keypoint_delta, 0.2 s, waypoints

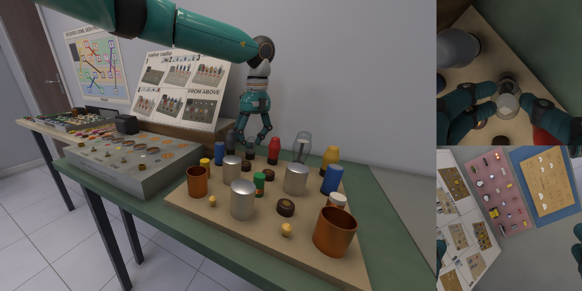R 383 -98 -241, 0 100 1, -66 -1 75, 126, tips 0 -75 146, 12 74 147, -12 74 147. L 103 179 454, 0 100 0, 96 -1 28, 22, tips 0 19 144, 12 -21 146, -12 -20 145. Base. Head 49 23. Camera 236, 0 39 92, 100 0 0

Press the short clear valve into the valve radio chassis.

R500500500 L500480500486500496514500504t500471485i500525490m500523491 B500500500
